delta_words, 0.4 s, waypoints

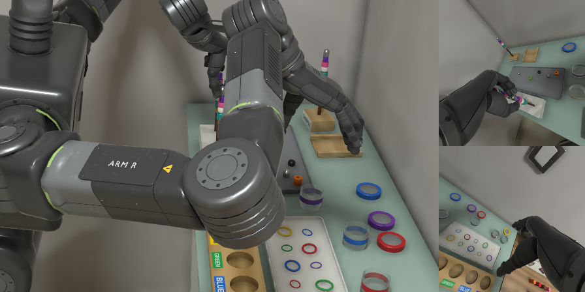R 165 529 987, 0 100 0, 100 0 7, 96, tips 15 -12 123, 21 106 124, 4 106 125, -13 107 122, -28 104 102. L 32 621 1364, 0 100 -1, -65 -1 -76, 19, tips 16 -30 125, 24 -64 125, 7 -64 125, -10 -41 65, -21 -39 59. Base. Camera 1584, 2 48 88, 100 -4 0

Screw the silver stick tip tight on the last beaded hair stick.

R left 1 tipaway 0 L right 1 up 1 near 1 ccw 37 tipleft 1 close 13t499493500i500507500m500507500r500500500l500500500 B500500500
